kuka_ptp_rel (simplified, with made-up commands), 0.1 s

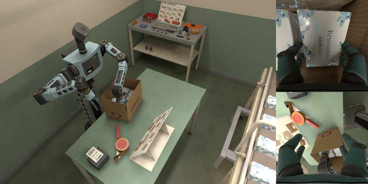R joints 119 79 -97 120 -76 94 58, 412 -302 351, 17 12 -98, -95 28 -13, 99, tips 19 -58 131, 19 57 131, -19 57 131, -19 -58 131. L joints 90 -9 -112 64 -88 69 83, 488 -94 114, 14 2 -99, 98 15 14, 97, tips 18 56 132, 19 -57 131, -19 -58 131, -19 56 131. Torso joints 803. Base. Camera 1196 -818 1338, -41 56 -72, 84 54 -6

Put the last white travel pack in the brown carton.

R: GRIP(99.3)
L: PTP_REL {A1 1.64, A2 0.72, A3 0.95, A4 1.74, A5 0.68, A6 1.14, A7 0.59}
L: GRIP(100.8)
